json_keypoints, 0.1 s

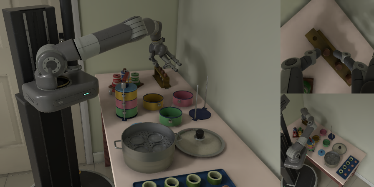R -55 779 103, -11 34 -93, 96 30 0, 32, tips 0 -29 176, 30 123 158, 0 26 177, -30 124 157. Base. Camera 1144 -460 707, -68 60 -43, 66 75 -1
{"arm": {"points": [-42.6, 738.1, 214.8, -80.1, 771.2, 102.7, -30.7, 786.5, 102.6], "thumb": [0.0, -28.6, 175.6], "index": [30.3, 123.1, 158.5], "middle": [0.0, 26.4, 177.5], "ring": [-30.3, 124.5, 157.0]}, "base": [0.0, 0.0, 0.000]}

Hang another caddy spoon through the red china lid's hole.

{"arm": {"points": [-43.5, 737.4, 204.3, -73.6, 773.0, 92.3, -39.2, 783.6, 92.2], "thumb": [0.0, -22.7, 175.6], "index": [30.3, 124.9, 157.1], "middle": [0.0, 20.5, 177.5], "ring": [-30.3, 124.3, 157.2]}, "base": [0.2, 0.0, 0.000]}
